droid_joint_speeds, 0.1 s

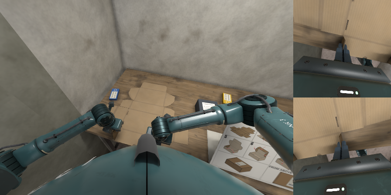R joints 64 24 -108 112 47 -78 114, 329 -57 55, 16 -3 -99, -26 -97 -1, 2. L joints 25 39 -53 110 37 -85 39, 391 171 55, 16 -5 -99, -26 -97 0, 2. Torso joints 505. Base. Head 0 48. Camera 108 1 631, 67 0 -74, 0 -100 0

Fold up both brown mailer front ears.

[0.11, 0.43, -0.10, 0.16, -0.04, 0.26, -0.56, 1.00, -0.10, -0.33, -0.07, 0.10, -0.36, -0.30, 0.68, 1.00, 0.000, 0.000, 0.000, 0.00, 0.00, 0.00]
